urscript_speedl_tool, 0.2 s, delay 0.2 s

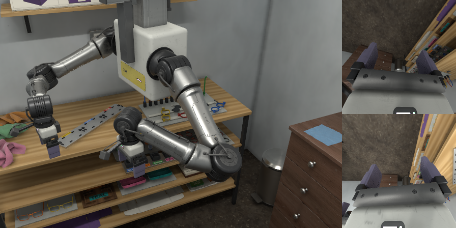R -447 706 947, 0 100 0, -57 0 82, 94. L -131 698 838, 0 100 0, -58 0 82, 94. Base. Camera 959, 0 51 86, 100 0 0

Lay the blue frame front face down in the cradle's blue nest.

speedl(in_tool([0.000, 0.000, 0.000, 0.00, 0.00, 0.00]), a=5) # right
rq_move(0) # right
speedl(in_tool([0.000, 0.000, 0.000, 0.00, 0.00, 0.00]), a=5) # left
rq_move(0) # left
set_base([-0.136, 0.008, -0.62])
